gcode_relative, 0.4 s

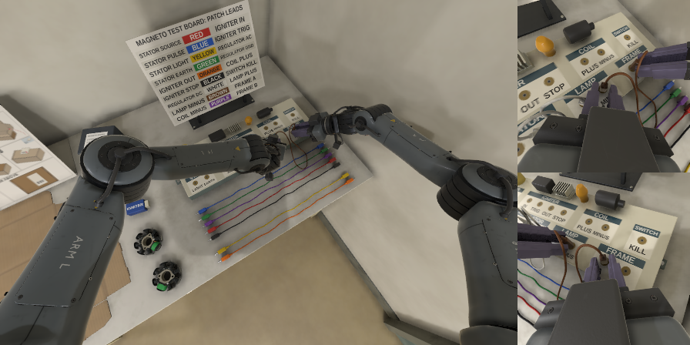R 682 -176 63, 34 66 -67, 89 -46 0, 20. L 636 -83 63, 71 -22 -67, -30 -95 0, 20. Base. Head -3 66. Camera 219 -3 737, 40 -2 -92, -5 -100 0

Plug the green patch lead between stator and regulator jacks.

T1 G91 G1 X-12.1 Y-17.9 Z43.3 A-5.9 B0.4 C3.2 S19.9
T2 G91 G1 X-28.6 Y17.0 Z43.7 A3.4 B4.7 C-2.4 S20.0
